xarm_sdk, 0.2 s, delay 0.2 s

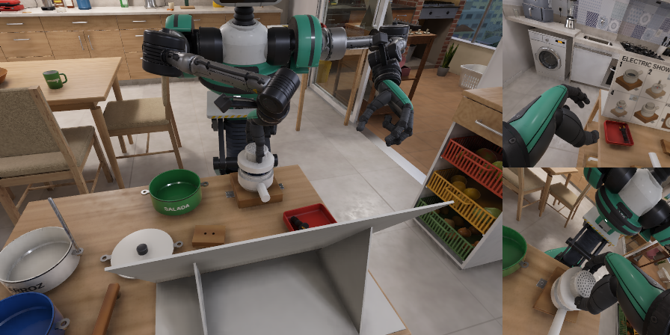R 466 -6 135, -2 -1 -100, -100 -8 2, 50, tips 14 14 124, 24 79 125, 6 80 125, -10 43 56, -22 42 51. L 518 263 201, 40 -63 -67, -84 -55 1, 57, tips 15 -11 124, 24 -83 125, 6 -83 125, -10 -41 65, -21 -39 59. Base. Camera 1049 -90 508, -80 10 -59, 11 99 2
right.set_servo_cartesian([466.3, -6.5, 134.5, 178.8, -0.3, -85.6])
right.set_gripper_position(446)
right.move_thumb(14.1, 13.7, 124.2)
right.move_index(24.0, 78.6, 125.2)
right.move_middle(6.4, 79.6, 125.1)
right.move_ring(-10.4, 42.8, 56.0)
right.move_little(-22.0, 42.2, 51.2)
left.set_servo_cartesian([518.4, 263.5, 201.1, 179.3, -48.0, -56.4])
left.set_gripper_position(506)
left.move_thumb(15.3, -10.6, 124.2)
left.move_index(23.8, -82.6, 125.3)
left.move_middle(5.7, -82.8, 125.1)
left.move_ring(-9.7, -40.7, 65.4)
left.move_little(-21.1, -38.9, 59.4)
base.move(0.0, 0.0, 0.0)

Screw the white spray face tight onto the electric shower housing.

right.set_servo_cartesian([466.5, -6.7, 125.5, 178.8, -0.3, -85.5])
right.set_gripper_position(316)
right.move_thumb(17.1, 39.7, 119.2)
right.move_index(21.0, 66.6, 123.2)
right.move_middle(6.4, 67.6, 123.1)
right.move_ring(-10.5, 42.5, 56.1)
right.move_little(-21.3, 41.3, 51.8)
left.set_gripper_position(504)
left.move_thumb(15.3, -10.2, 124.2)
left.move_index(23.8, -82.4, 125.3)
left.move_middle(5.7, -83.0, 125.2)
left.move_ring(-9.8, -40.7, 65.2)
left.move_little(-20.8, -39.2, 59.0)
base.move(0.0, 0.1, 0.0)
